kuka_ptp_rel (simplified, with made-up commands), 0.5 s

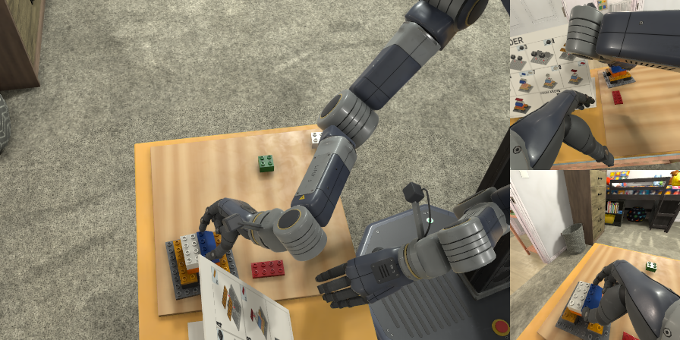R joints -21 60 -37 43 -20 -105 146, 645 -44 100, 60 -8 -79, -13 -99 0, 31, tips 15 13 124, 16 76 125, 6 43 71, -10 41 63, -21 39 57. L joints -56 24 68 125 7 -101 -4, 430 121 119, 1 -42 -91, -100 -1 0, 96, tips 15 12 123, 21 -106 124, 4 -106 125, -13 -107 122, -28 -104 102. Torso joints 490. Base. Camera 769 516 1103, -21 -55 -81, -93 37 0

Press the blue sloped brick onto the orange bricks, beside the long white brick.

R: PTP_REL {A1 -0.92, A2 2.38, A3 1.21, A4 -3.50, A5 1.45, A6 -0.04, A7 -1.49}
R: GRIP(19.4)
R: SET_thumb({thumb_x -0.7, thumb_y -2.7, thumb_z 1.5})
R: SET_index({index_x -1.2, index_y 5.2, index_z 2.9})
R: SET_middle({middle_x 0.1, middle_y -0.5, middle_z 2.5})
R: SET_ring({ring_x 0.2, ring_y 0.0, ring_z 2.2})
R: SET_little({little_x -0.6, little_y -0.7, little_z 2.8})
